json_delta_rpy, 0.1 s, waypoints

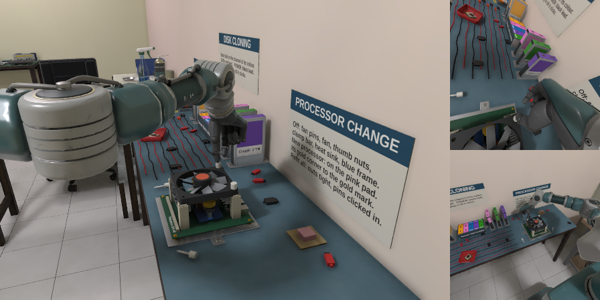R 634 -79 110, -7 -3 -100, 68 73 -7, 13, tips 17 28 124, 15 67 125, 6 44 74, -10 40 66, -21 39 60. Base. Camera 372 -772 429, 34 86 -38, 93 -37 -1

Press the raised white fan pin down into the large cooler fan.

{"arm": {"position": {"x": -0.2, "y": -1.6, "z": -3.7}, "rotation": {"roll": -0.2, "pitch": -0.4, "yaw": 0.1}, "thumb": {"thumb_x": -4.8, "thumb_y": -0.6, "thumb_z": 0.2}, "index": {"index_x": -0.4, "index_y": 0.0, "index_z": -0.2}, "middle": {"middle_x": -0.2, "middle_y": 0.2, "middle_z": -0.8}, "ring": {"ring_x": -0.1, "ring_y": 0.3, "ring_z": -1.0}, "little": {"little_x": 0.2, "little_y": -0.1, "little_z": 0.0}}, "base": {"forward": 0.1, "left": -0.1, "turn_left": 0.0}}
